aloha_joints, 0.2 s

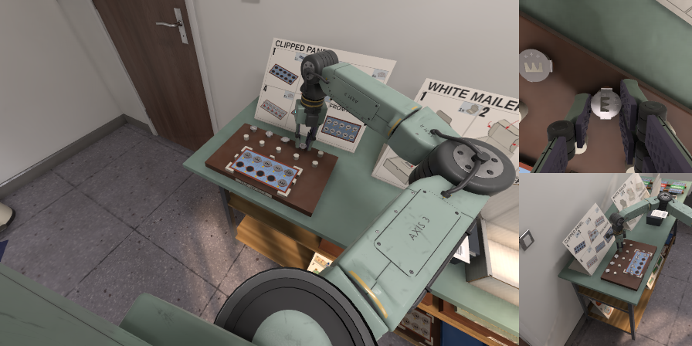R joints 38 99 -86 90 -81 95 32, 771 72 54, 0 0 -100, 35 -94 0, 25. Torso joints 592. Base. Camera 228 27 517, 60 23 -77, 35 -94 0
[0.664, 1.720, -1.493, 1.575, -1.421, 1.652, 0.565, 0.21, 0.592, 0.000, 0.000, 0.000]

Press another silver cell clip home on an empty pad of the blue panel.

[0.664, 1.733, -1.480, 1.573, -1.408, 1.665, 0.557, 0.14, 0.592, 0.000, 0.000, 0.000]
